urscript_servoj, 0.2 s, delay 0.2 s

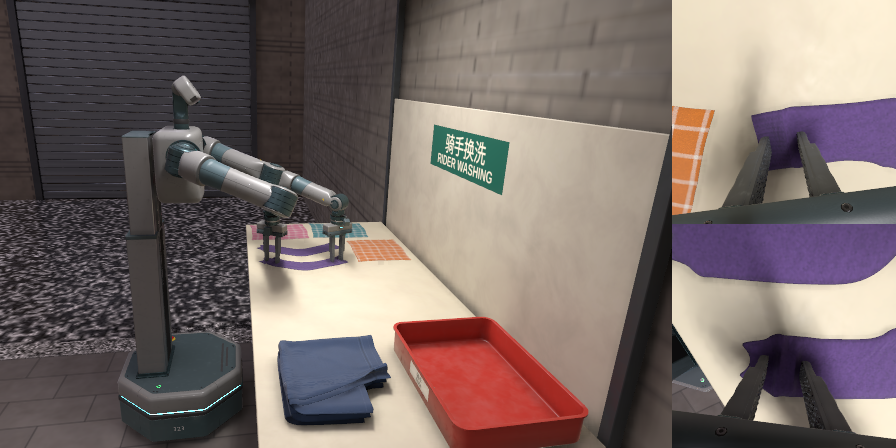R joints 75 34 -107 126 -116 78 42, 420 -132 14, 0 0 -100, 82 -57 0, 43. L joints 73 -24 -91 15 -100 77 -28, 706 -151 14, 0 0 -100, -92 -38 0, 36. Torso joints 752. Base. Camera 282 -2088 775, 20 94 -29, 98 -20 4
servoj([1.3069, 0.6020, -1.8739, 2.2067, -2.0294, 1.3553, 0.7310]) # right
rq_move(170) # right
servoj([1.2789, -0.4196, -1.5928, 0.2552, -1.7387, 1.3360, -0.4825]) # left
rq_move(184) # left
set_torso([0.752])
set_base([0.000, 0.000, 0.0000])

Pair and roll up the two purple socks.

servoj([1.3117, 0.6091, -1.8737, 2.1882, -2.0148, 1.3500, 0.7042]) # right
rq_move(193) # right
servoj([1.2772, -0.3663, -1.6037, 0.3878, -1.7497, 1.3441, -0.4013]) # left
rq_move(206) # left
set_base([0.000, 0.000, 0.0001])
